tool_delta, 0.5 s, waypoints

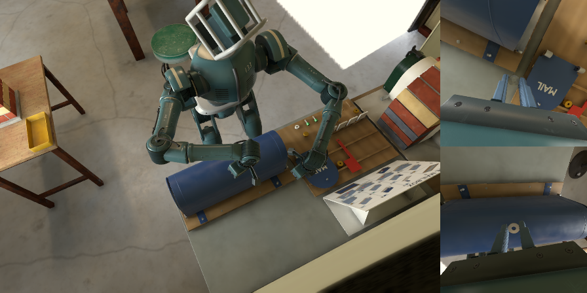R -12 996 425, -20 98 8, -79 -11 -60, 23. L 250 1155 484, -12 98 17, 81 0 59, 23. Base. Camera 2023, -8 87 48, 100 9 0

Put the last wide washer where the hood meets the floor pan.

R515596577508497499496 L521431542500500500496 B500500500
